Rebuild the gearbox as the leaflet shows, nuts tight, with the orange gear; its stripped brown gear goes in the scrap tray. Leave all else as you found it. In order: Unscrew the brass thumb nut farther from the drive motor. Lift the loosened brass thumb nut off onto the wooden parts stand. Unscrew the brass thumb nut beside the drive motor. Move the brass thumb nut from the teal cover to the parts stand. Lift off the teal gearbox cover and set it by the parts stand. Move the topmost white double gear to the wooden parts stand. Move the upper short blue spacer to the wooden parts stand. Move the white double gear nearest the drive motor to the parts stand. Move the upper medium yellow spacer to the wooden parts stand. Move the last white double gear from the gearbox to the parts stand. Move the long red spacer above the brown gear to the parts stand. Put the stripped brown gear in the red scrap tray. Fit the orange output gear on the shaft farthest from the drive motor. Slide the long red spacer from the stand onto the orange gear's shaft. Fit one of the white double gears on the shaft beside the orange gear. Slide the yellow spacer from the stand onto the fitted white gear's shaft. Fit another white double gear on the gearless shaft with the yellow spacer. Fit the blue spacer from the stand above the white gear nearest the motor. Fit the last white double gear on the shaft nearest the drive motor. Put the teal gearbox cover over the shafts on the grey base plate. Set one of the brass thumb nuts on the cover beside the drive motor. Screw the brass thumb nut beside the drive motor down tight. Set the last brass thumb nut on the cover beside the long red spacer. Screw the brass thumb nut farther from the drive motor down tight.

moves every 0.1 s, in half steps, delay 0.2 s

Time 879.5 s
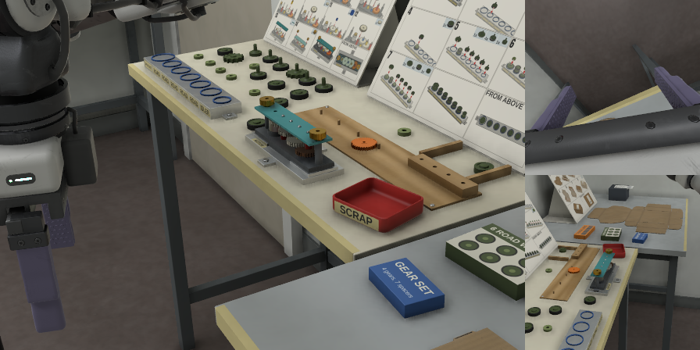C526 R454584378500600500482500598110e475539465

hold
R507502516
R518504539500500500460
R530506566500500500460
R539508589500500500460
R544510601500500500460
R546510603500500500460
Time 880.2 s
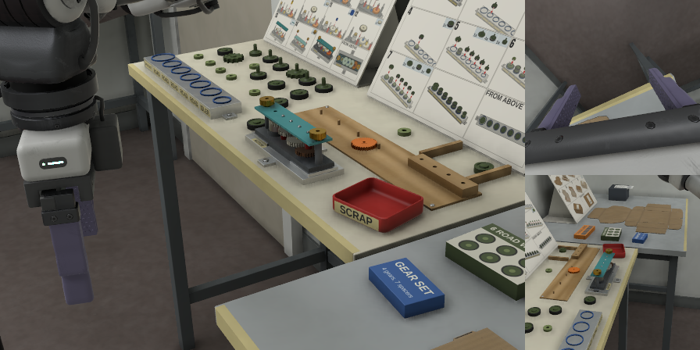C526 R458585388501600500483500598089e478539472

R546510603502500500467
R544510603
R544510603
R546510603
R546510601
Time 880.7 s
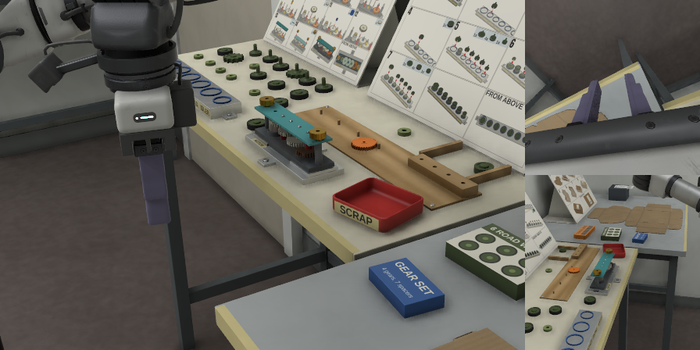C526 R472588418501600500483500598034e484543507

R546510601
R544510601
R544510603500500500500e462502600
R546510603e452488600
R546510603
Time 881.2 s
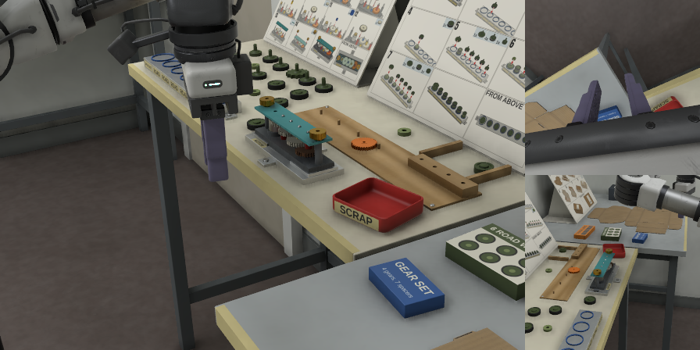C526 R483590442500600500483500598034e480547529

R546510601
R546512601
R546510601
R544510601
R544510601e446496557
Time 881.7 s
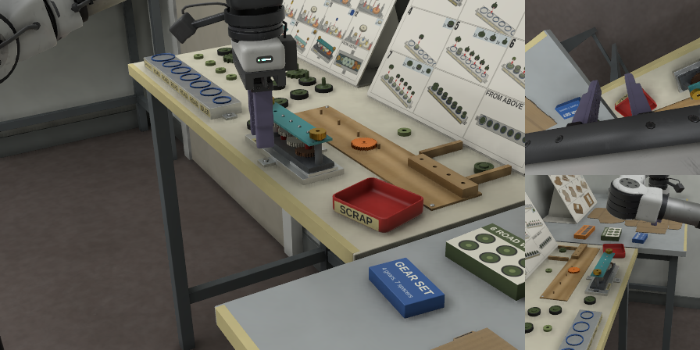C526 R495593470500600500483500598034e468549553

R546510603e443480550
R546512603
R544516601
R538526585
R527540560
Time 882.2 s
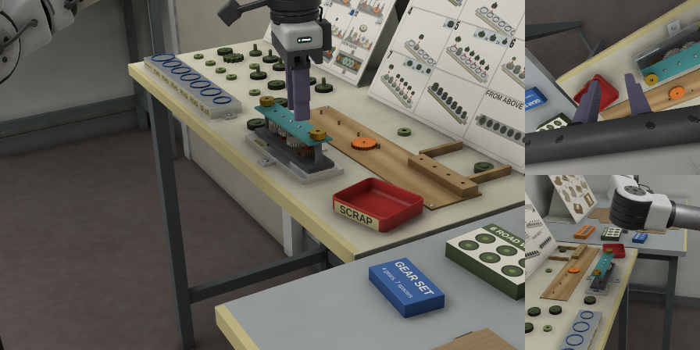C526 R507596497500600500483500598034e454550567

R515536532
R507518512
hold
hold
R500502502
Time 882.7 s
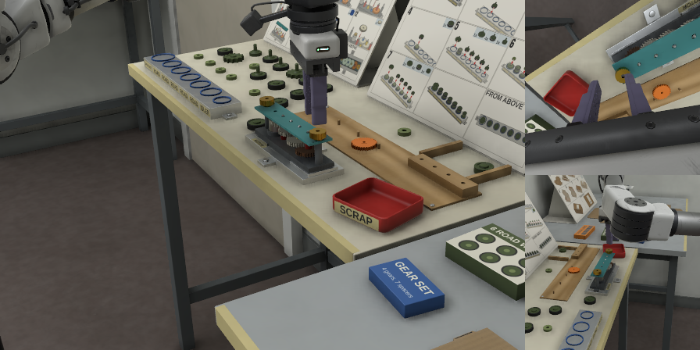C526 R513603508500600500483500598034e449555572

R503518513
R505536524
R503544521
R502540511
R501524504
hold
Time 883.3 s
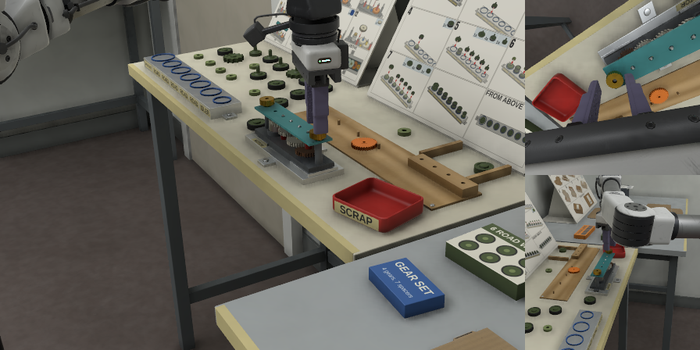C526 R513609512500600500482500598034e448558574

R500500500
R500500500500500500480
hold
R500500500
hold
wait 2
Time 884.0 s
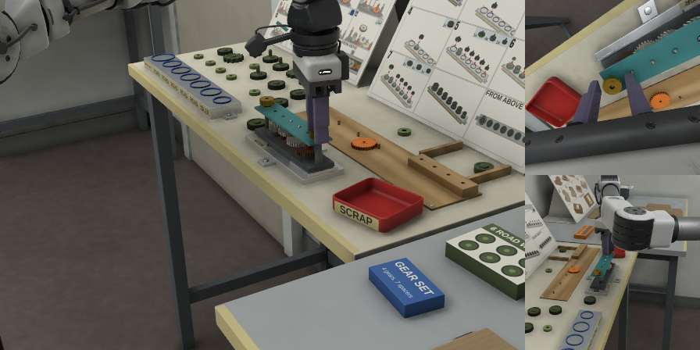C526 R514612513500600500483500598034e447559574

hold
hold
R500500500500458500500
R500500500500414500500
R500500500500396500500
R500500500500396502500
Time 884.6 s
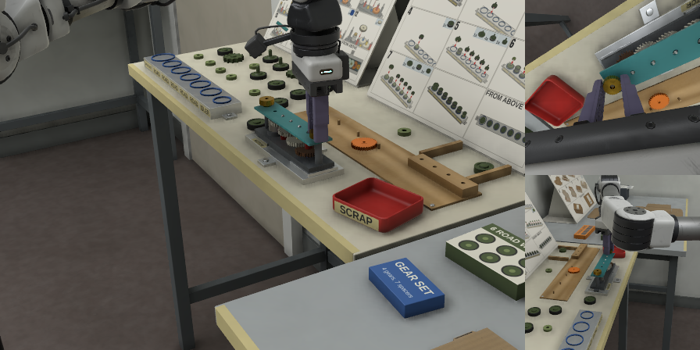C526 R514612513500600500472500596023e447559574

R500500500500394502500
R500500500500394500500
R500500500500396500500
R500500500500396500500
R500500500500394500500
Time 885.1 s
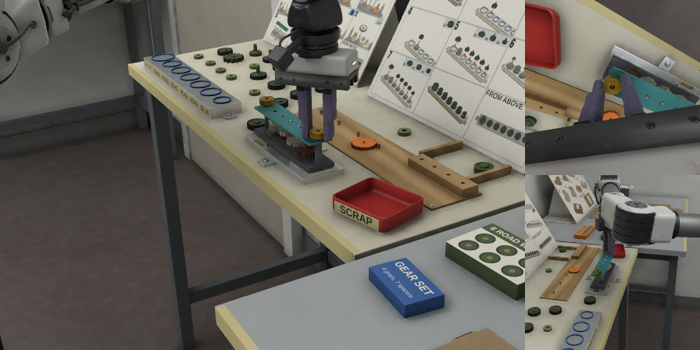C526 R514612513500600500405500532023e447555574

R500500500500394500500e498496501
R500500500498396501500
R500500498498396501500
R500500498500394500500
R500500500500394500500
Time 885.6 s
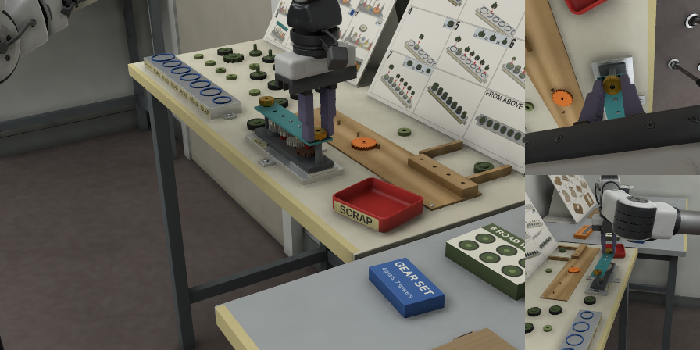C526 R514612513500600500419500441023e447553573

R500500500500396500500
R500500500500396502500
R500500500500394502500
R500500500500394500500
R500500500500396500500
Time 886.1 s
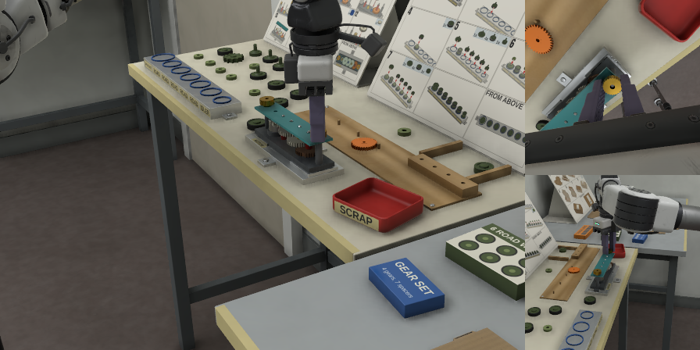C526 R514612513500600500502500400023e447548573

R500500500500396500500
R500500500498394500500
R500500500498394500500
R500500500500396500500
R500500500500396500500
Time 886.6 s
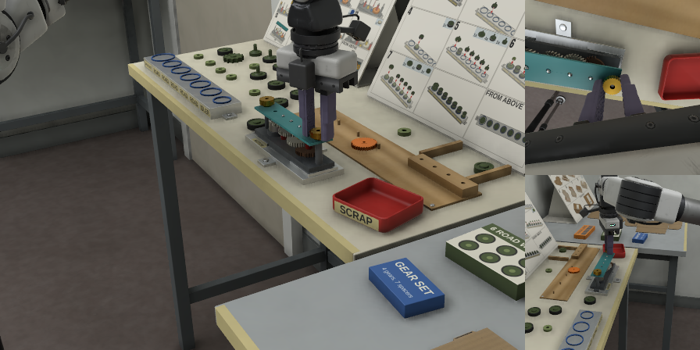C526 R514612512500600500583500445023e446542571

R500500500500396500500e499484494
R500500500500402502500
R500500500500438502500
R498500500500476500500
hold
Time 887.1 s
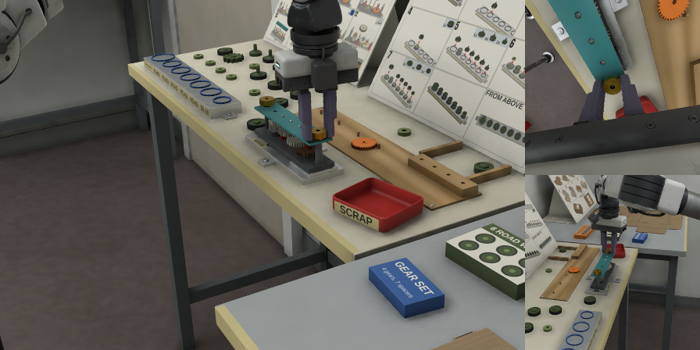C526 R514612512500600500594500535023e445536569

hold
hold
R500500500500500500511
R500500500500502500500
hold
R500500500500510502500
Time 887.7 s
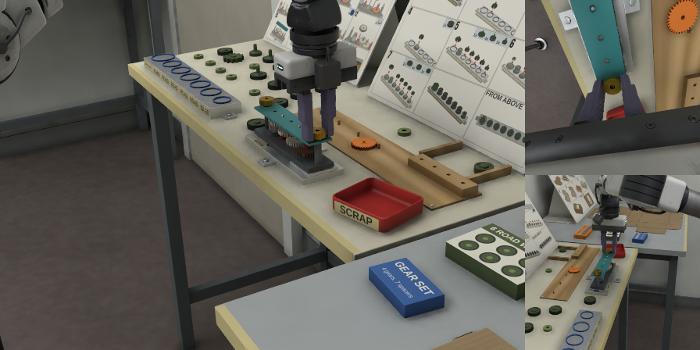C526 R514612512500600500589499545023e445535569

R500500500500546500500
R502500500500586500500
R500500500500608500500
R500500500500612500500
R500500500500610498500
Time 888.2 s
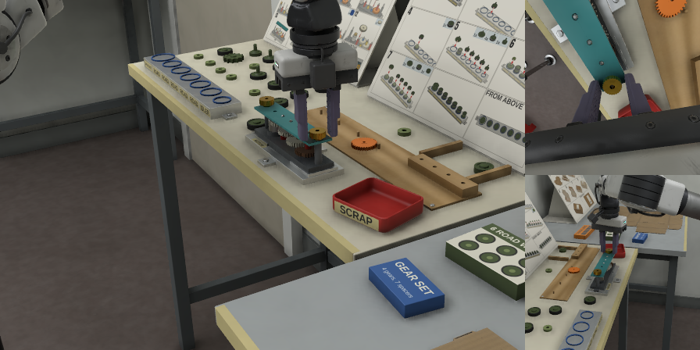C526 R514611512500600500599500513034e446537570

R500500500500610500500
R500500502500612500500
R500500500498612500500
R500500500500610500500
R500500500500610498500
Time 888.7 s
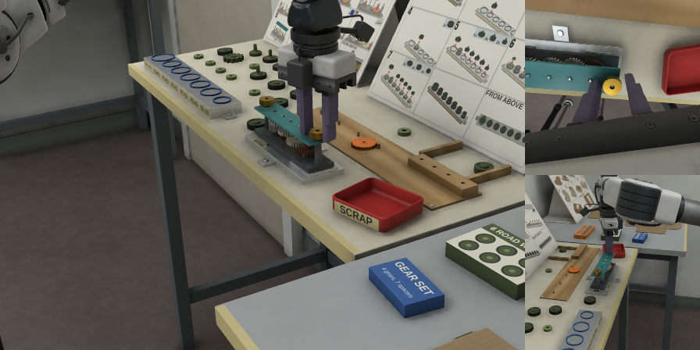C526 R514612512500600500563500422034e446544572

R500500500500612498500
R500502500500612500500
R500500500500612500500
R500500500500612500500e503524503
R500500500500610500500
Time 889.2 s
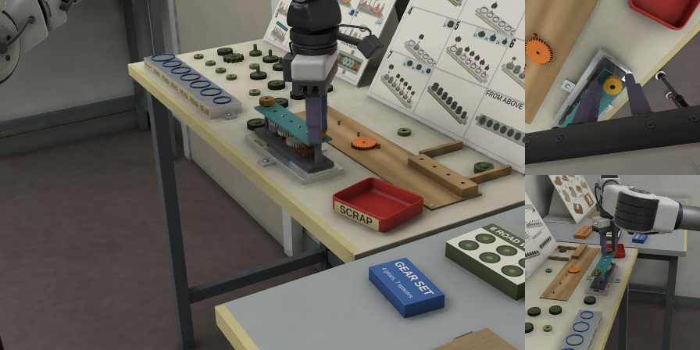C526 R514612512500600500467500406034e446549573

R500500500500610500500
R500500500500612500500
R500500500500612500500
R500500500500610500500
R500500500500610500500
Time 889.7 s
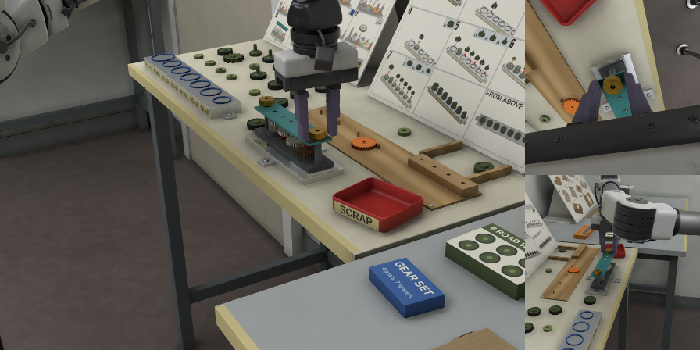C526 R514612512500600500401500489034e447555574

R500500500500612498500
R500500500500612498500
R500500500500612500500
R500500500500610500500
R500500500500610500500
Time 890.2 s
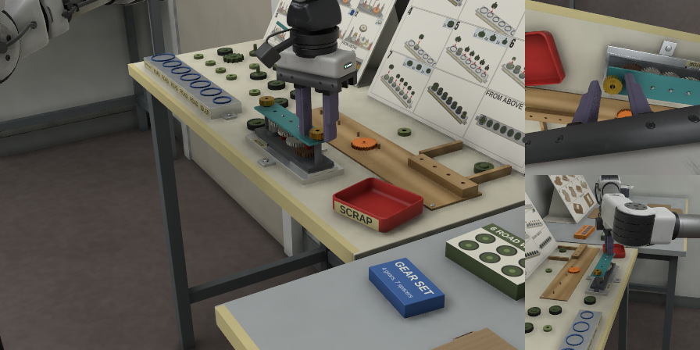C526 R514612513500600500431500572034e447557574

R500500500500604500480
R500500500500568500500
R500500500500526500500
R500500500500506500500
R500500500500494500500e502506499
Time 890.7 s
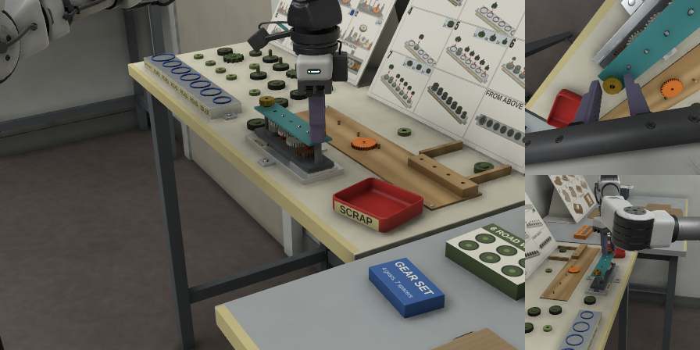C526 R514612512500600500514500599024e447559574

R500500500500456500500e500502500
R500500500500414500500
R500500500500392500500
R500500500500388500500
R500500500500388502500
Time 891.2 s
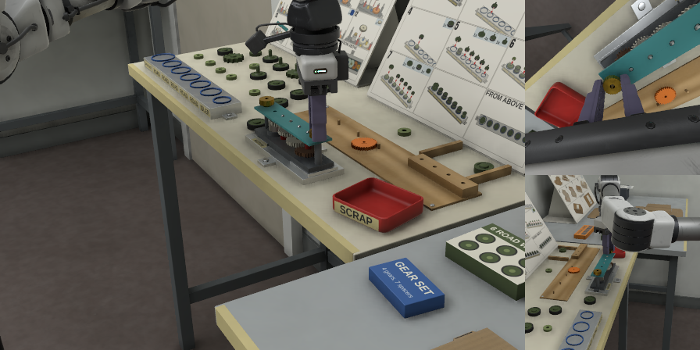C526 R514612512500600500474500597023e447559574

R500500500500388502500
R500500500500388502500e503494497
R500500500500388500500
R500500500500388500500
R500500500500388502500
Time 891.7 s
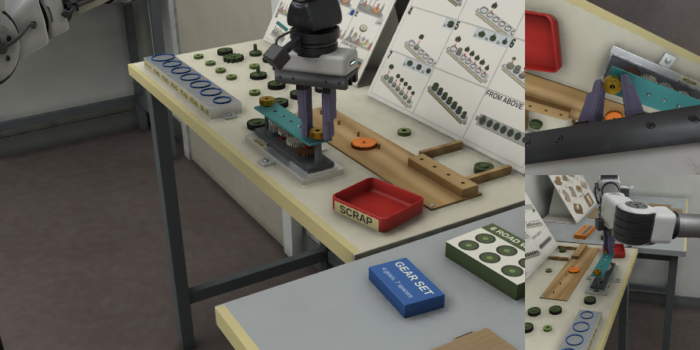C526 R514611513500600500404500528023e447556574

R500500500500388502500
R500500500500388502500
R500500500500388500500
R500502500500388500500
R500502500500388502500e500488498
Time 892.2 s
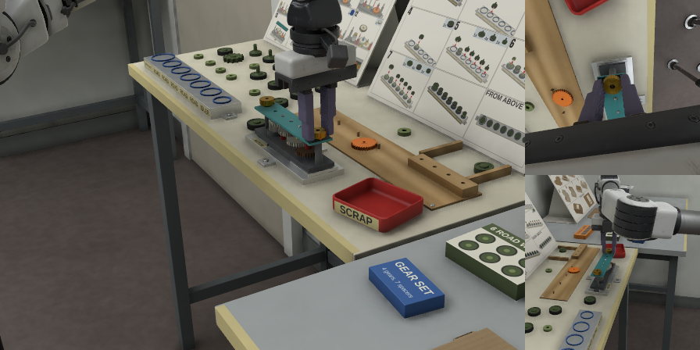C526 R514611513500600500420500440023e447552573

R500502500500388502500
R500502500500388502500
R500502500500388500500
R500502500500388500500
R500502500500388500500
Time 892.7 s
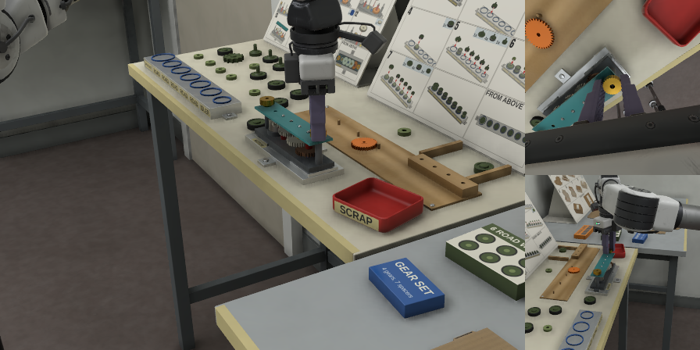C526 R514611513500600500509500400023e446547573

R500500500500388502500
R500502500498388501500e497482495
R500502500500388500500
R500502502500388500500
R500502502500388500500e497478493
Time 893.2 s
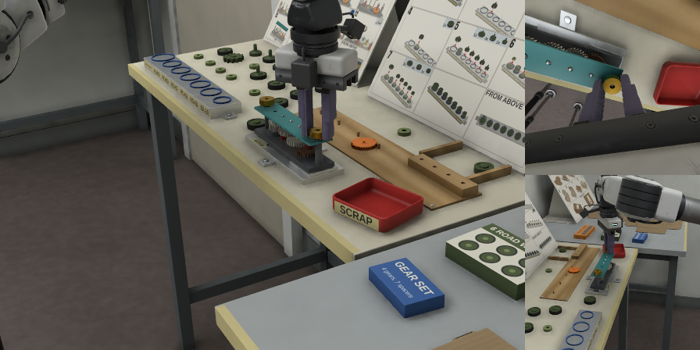C526 R514611512500600500590500456023e446541571

R500502502500396502500
R500502500500434502500
R500502500502474500500
hold
hold
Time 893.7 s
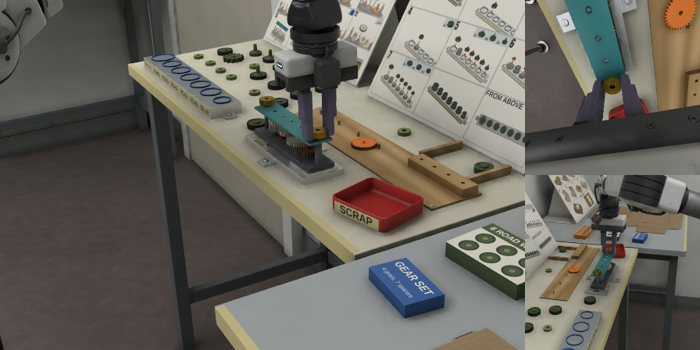C526 R514611512500600500590500543023e445535569

R500502500500502500511
hold
R500502500500504500500
R500502500500512500500
R500502500500548500500
R500500500500588500500
R500498500500608500500
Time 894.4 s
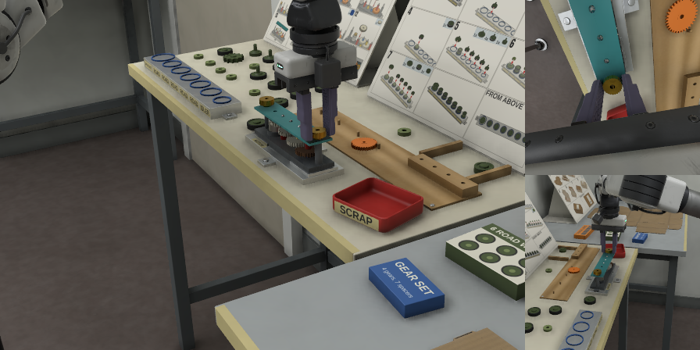C526 R514611513500600500591500542034e445535569

R500500500500610500500
R500500500500610500500
R500500500500612500500
R500500500500612498500
R500500500500612498500
